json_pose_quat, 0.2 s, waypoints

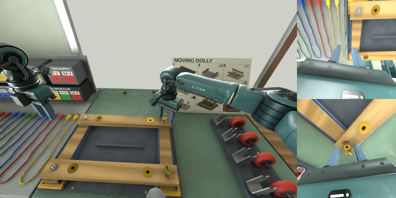R 528 -56 65, 0 0 -100, 57 82 0, 46. L 418 381 165, 0 0 -100, -25 -97 0, 34. Base. Camera 116 5 475, 80 4 -60, 5 -100 0
{"right": {"position": [0.528, -0.056, 0.065], "rotation": [0.001, -0.298, -0.955, 0.002], "gripper": 0.046}, "left": {"position": [0.418, 0.381, 0.165], "rotation": [0.002, -0.992, 0.128, -0.001], "gripper": 0.034}, "base": [0.000, 0.000, 0.000]}

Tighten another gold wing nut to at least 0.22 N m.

{"right": {"position": [0.534, -0.082, 0.067], "rotation": [-0.002, -0.282, -0.959, 0.001]}, "left": {"position": [0.419, 0.381, 0.165]}}
